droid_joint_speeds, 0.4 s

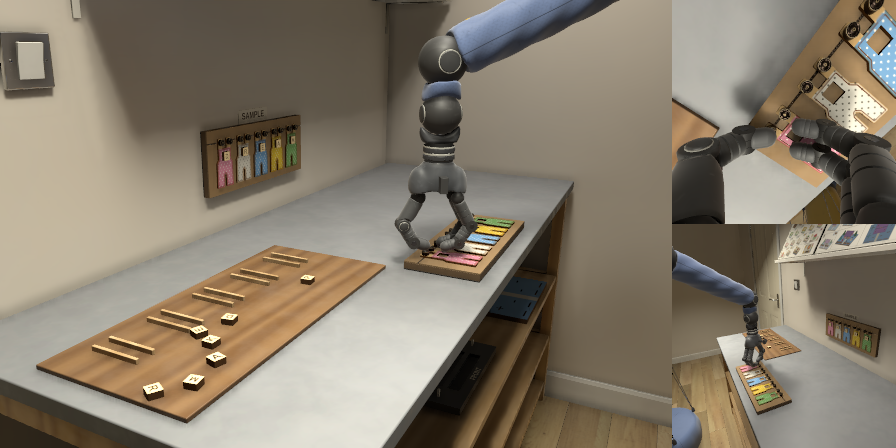R joints 96 58 -121 98 -64 -1 -88, 714 -484 35, -1 0 -100, -79 -61 1, 16, tips 0 -21 161, 15 18 161, -15 18 160. Torso joints 771. Base. Camera 283 590 418, 50 -82 -28, -85 -52 1

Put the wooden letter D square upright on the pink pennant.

[0.02, 0.00, 0.01, 0.02, -0.03, 0.00, 0.01, 0.87, 0.000, -0.004, -0.006, 0.000, 0.003, -0.002, 0.000, 0.008, 0.000, 0.001, 0.000, 0.000, 0.000]
